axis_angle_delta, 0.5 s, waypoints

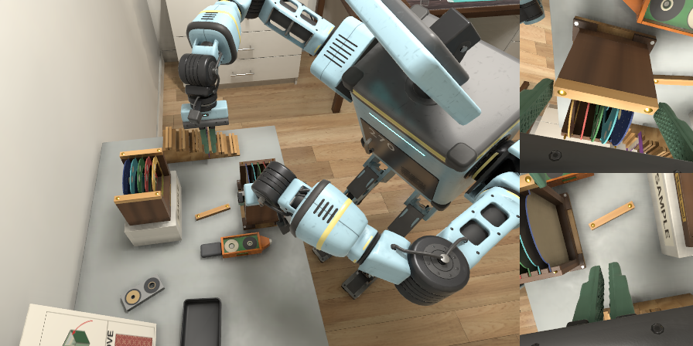R 522 -290 189, 14 27 -95, 89 -46 -1, 8. L 475 -106 132, -19 -37 -91, 89 -46 0, 110. Base. Camera 760 246 860, -36 -47 -81, -81 59 1

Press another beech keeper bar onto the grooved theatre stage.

right position: 0.0 0.0 0.0; gripper: 0.8
left position: 0.0 0.0 2.1; rotation: 0.97 -0.24 0.02 0.1
base: 0.0 0.0 0.0
